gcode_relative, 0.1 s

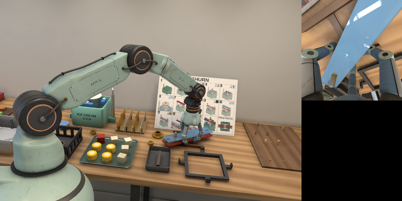R 324 -558 32, 0 0 -100, -92 -40 0, 56, tips 0 -46 147, 24 18 145, -26 19 145. Base. Camera -745 -293 679, 92 -6 -39, -4 -100 5

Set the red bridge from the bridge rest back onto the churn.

G91 G1 X2.3 Y4.5 Z12.1 A0.0 B0.0 C1.5 S41.4
